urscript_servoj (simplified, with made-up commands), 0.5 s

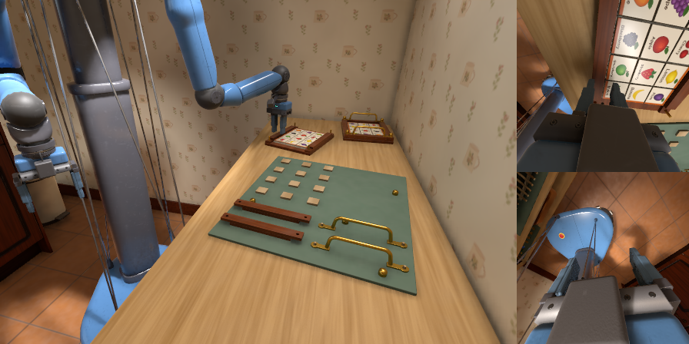R joints -4 -47 136 0 -90 4, 159 -210 855, 0 0 -100, 0 -100 0, 94. L joints 89 5 98 0 -103 16, 91 605 852, 1 0 -100, 97 25 1, 31. Torso joints 730. Base. Camera 945 -206 1233, -69 57 -44, 63 77 0
right: servoj([-0.0662, -0.8130, 2.3768, -0.0004, -1.5635, 0.0661])
right: rq_move(0)
left: servoj([1.5461, 0.0951, 1.7129, 0.0066, -1.8049, 0.2833])
left: rq_move(171)
set_torso([0.730])
set_base([0.000, 0.000, 0.0000])

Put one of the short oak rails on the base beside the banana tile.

right: servoj([-0.0696, -0.8138, 2.3774, -0.0005, -1.5631, 0.0693])
left: servoj([1.2318, -0.0906, 1.9627, 0.0075, -1.8728, 0.3214])
left: rq_move(158)
set_base([0.000, 0.000, -0.0001])
